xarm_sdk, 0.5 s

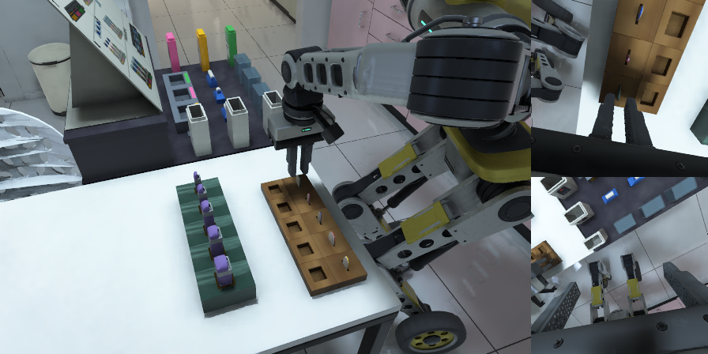R 388 -111 331, 0 0 -100, 0 -100 0, 110. L 369 169 59, 0 0 -100, 95 30 0, 15. Base. Camera 440 732 541, -1 -75 -67, -100 2 -1
right.set_servo_cartesian([388.0, -110.8, 331.0, -179.9, 0.0, -0.1])
right.set_gripper_position(850)
left.set_servo_cartesian([368.7, 168.6, 59.4, -179.9, 0.0, 107.4])
left.set_gripper_position(113)
base.move(0.0, 0.0, 0.0)

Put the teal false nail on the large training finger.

right.set_servo_cartesian([387.9, -110.7, 331.0, -179.9, 0.0, -0.1])
left.set_servo_cartesian([367.2, 168.5, 46.3, -180.0, 0.0, 107.4])
